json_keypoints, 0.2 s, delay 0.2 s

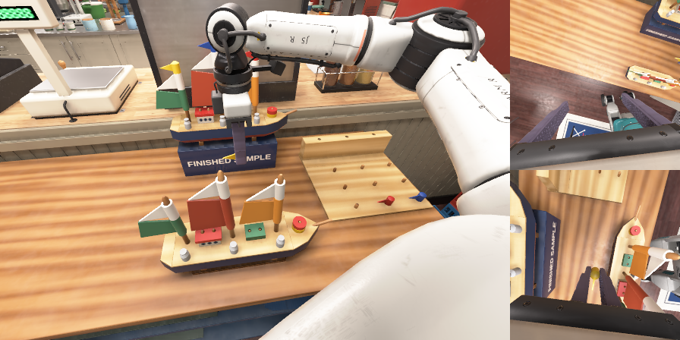R 490 -222 218, -1 -1 -100, -92 40 0, 20. L 434 270 516, 0 0 -100, 0 -100 0, 128. Base. Head -32 44. Camera 140 -44 546, 61 -38 -69, -53 -85 0
{"right": {"points": [490.9, -220.6, 338.2, 508.0, -230.4, 218.2, 471.2, -214.4, 218.3]}, "left": {"points": [433.7, 270.0, 636.4, 433.7, 196.0, 516.4, 433.5, 344.0, 516.4]}, "base": [0.0, 0.0, 0.000], "head": [-0.563, 0.768]}

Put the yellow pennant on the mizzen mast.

{"right": {"points": [467.1, -128.1, 370.1, 475.0, -133.8, 250.0, 456.7, -125.8, 250.1]}, "left": {"points": [433.6, 270.0, 636.4, 433.6, 195.8, 516.5, 433.4, 343.8, 516.3]}, "head": [-0.560, 0.766]}
